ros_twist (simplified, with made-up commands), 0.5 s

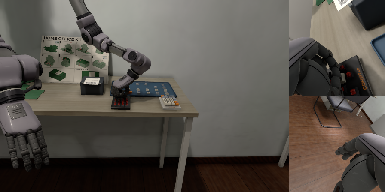R 612 -157 93, 0 0 -100, 100 0 0, 96, tips 15 -12 123, 26 105 124, 5 106 125, -16 106 122, -40 102 103. L 342 356 21, -1 1 -100, 51 86 0, 0, tips 16 -41 106, 21 -50 107, 5 -44 72, -11 -40 64, -27 -37 58. Base. Camera 1139 -298 460, -64 67 -38, 70 71 6

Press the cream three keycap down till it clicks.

right_twist: {linear: {x: 0.000, y: 0.000, z: 0.000}, angular: {x: 0.00, y: 0.00, z: 0.00}}
right_gripper: {position: 0.096}
right_thumb: {thumb_x: 0.000, thumb_y: 0.000, thumb_z: 0.000}
right_index: {index_x: 0.000, index_y: 0.000, index_z: 0.000}
right_middle: {middle_x: 0.000, middle_y: 0.000, middle_z: 0.000}
right_ring: {ring_x: 0.000, ring_y: 0.000, ring_z: 0.000}
right_little: {little_x: 0.000, little_y: 0.000, little_z: 0.000}
left_twist: {linear: {x: 0.000, y: 0.002, z: 0.047}, angular: {x: -0.01, y: -0.01, z: 0.05}}
left_gripper: {position: 0.000}
left_thumb: {thumb_x: -0.002, thumb_y: 0.027, thumb_z: 0.009}
left_index: {index_x: 0.004, index_y: -0.032, index_z: 0.010}
left_middle: {middle_x: 0.000, middle_y: 0.000, middle_z: 0.002}
left_ring: {ring_x: 0.000, ring_y: 0.000, ring_z: 0.002}
left_little: {little_x: 0.000, little_y: 0.000, little_z: 0.001}
cmd_vel: {linear: {x: 0.000, y: 0.000}, angular: {z: 0.000}}
